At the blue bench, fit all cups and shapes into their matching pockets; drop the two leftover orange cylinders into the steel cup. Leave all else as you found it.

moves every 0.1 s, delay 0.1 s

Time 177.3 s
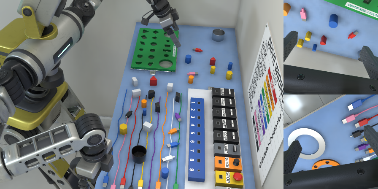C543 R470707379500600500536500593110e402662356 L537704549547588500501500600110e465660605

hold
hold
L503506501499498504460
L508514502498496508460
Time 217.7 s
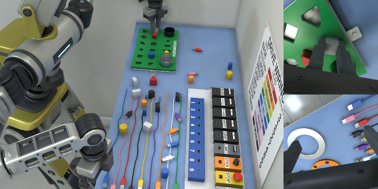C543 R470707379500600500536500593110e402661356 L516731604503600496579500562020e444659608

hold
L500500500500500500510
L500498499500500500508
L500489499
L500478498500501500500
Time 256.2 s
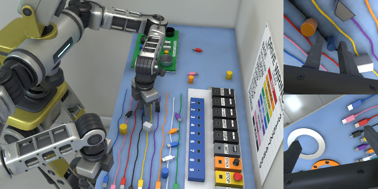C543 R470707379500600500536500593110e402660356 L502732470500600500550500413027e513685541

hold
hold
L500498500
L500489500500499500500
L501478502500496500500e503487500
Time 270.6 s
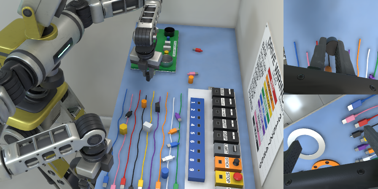C543 R470707379500600500536500593110e402660356 L506717507508597523596499470017e509663565

L491500532500460500500
L491499531500460500500
L491500530500460501500
L491501530500459501500
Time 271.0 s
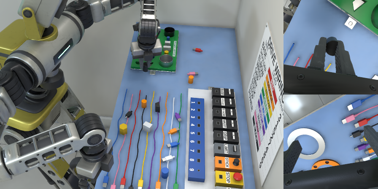C543 R470707379500600500536500593110e402661356 L502717520493597523596500529017e502664578

L492501529501459500500
L492501529501460500500e467500531
L492502529500460500500
L492503528500461500500
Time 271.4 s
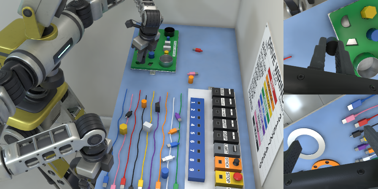C543 R470706379500600500536500593110e402660356 L498717533481597515562500579017e489665592

L493505526500463500500
L495506519500470500500
L497506512501480500500
L499504505501490500500
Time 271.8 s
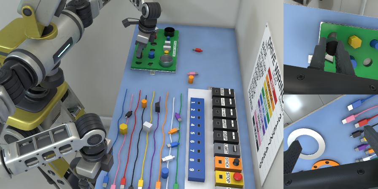C543 R470707379500600500536500593110e402660356 L496720543476597504514500599017e471666603

hold
L500500500
hold
L500502500
L499510500
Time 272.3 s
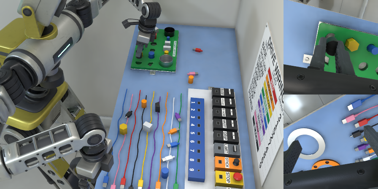C543 R470707379500600500536500593110e402660356 L496720543476597503511499599017e471666603

L499518501500499500500
L499519501
L500515500
L500512499
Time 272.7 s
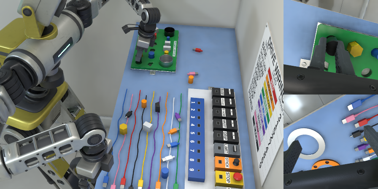C543 R470707379500600500536500593110e402660356 L495727544476597503510499599017e470667603

L500509500
L500506500
hold
hold
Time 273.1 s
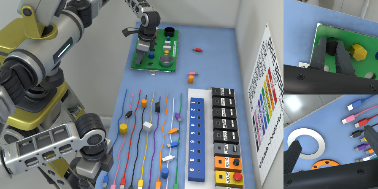C543 R470707379500600500536500593110e402660356 L495730543476597503510499599017e471667603

hold
L500501500500500500510
L500499500500500500508
L500489500
L500475499
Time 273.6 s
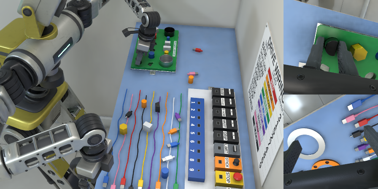C543 R470707379500600500536500593110e402660356 L495730543476597503510499599025e471667603

L501460495499503499500
L504454487498509499504
L510467468496519498500
L515486450494527496500
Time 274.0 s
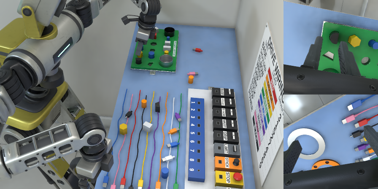C543 R470707379500600500536500593110e402660356 L496713539478598503519501598029e473666602

L517497440493531495500
L517500438493532495500e552492453
L518501438494532495500e547493451
L518500438495532495500
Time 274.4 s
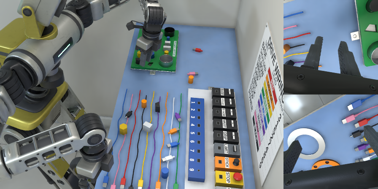C543 R470707379500600500536500593110e402660356 L503712514486599502561507579029e495664586

L518502438495533495500
L518506439496533495500
L516517443497532494500
L514527450497531494500
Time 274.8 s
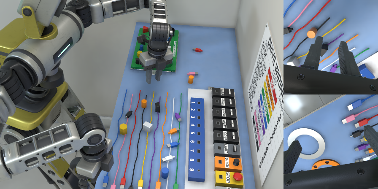C543 R470707379500600500536500593110e402660356 L511713488493600501591505541029e510663562

L510530468498525495500e508509471
L506527485499518497500
L503517496499509498500
L500507499499503499500
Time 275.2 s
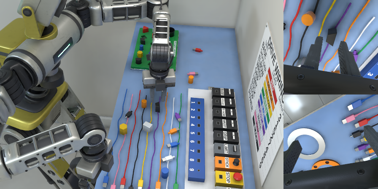C543 R470707379500600500536500593110e402660356 L514725477499600501600501509029e514667548

hold
hold
L500509500
L500517500
